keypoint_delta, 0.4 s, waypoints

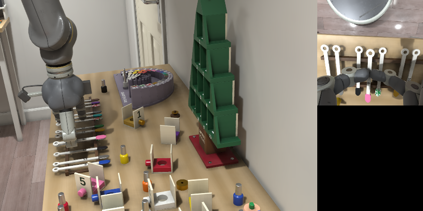R -246 480 880, 0 100 1, -20 -1 98, 1, tips 0 -14 158, 30 119 162, 0 10 160, -30 119 162. Camera 513, -2 41 91, 100 6 0

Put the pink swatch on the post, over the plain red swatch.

R500493500499500504501500495t500502499i500503497m500499499r500503497
